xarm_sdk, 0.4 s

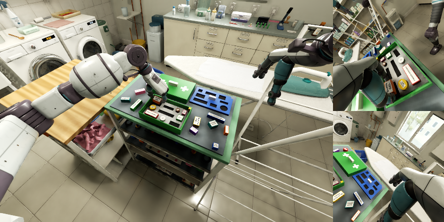R 606 -282 277, 0 0 -100, 100 0 0, 119, tips 21 -14 152, 30 130 154, 6 130 155. L 693 131 72, 22 11 -97, 25 95 16, 23, tips 21 -28 153, 23 -87 155, 9 -55 79. Camera 194 11 576, 64 9 -77, 14 -99 0
right.set_servo_cartesian([606.1, -282.2, 276.6, 180.0, 0.0, 90.0])
right.set_gripper_position(850)
right.move_thumb(21.3, -13.6, 151.9)
right.move_index(30.0, 129.6, 153.6)
right.move_middle(5.7, 130.2, 154.5)
left.set_servo_cartesian([692.9, 131.0, 72.0, 170.4, 10.6, 163.6])
left.set_gripper_position(162)
left.move_thumb(21.4, -28.0, 153.1)
left.move_index(22.8, -87.0, 155.0)
left.move_middle(8.6, -55.1, 79.4)

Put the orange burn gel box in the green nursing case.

right.set_servo_cartesian([605.9, -282.2, 276.7, 179.9, 0.0, 90.0])
left.set_servo_cartesian([692.7, 131.9, 61.4, 170.5, 10.5, 163.7])
left.set_gripper_position(60)
left.move_thumb(22.4, -36.0, 152.1)
left.move_index(22.8, -78.0, 153.0)
left.move_middle(8.6, -56.2, 78.4)
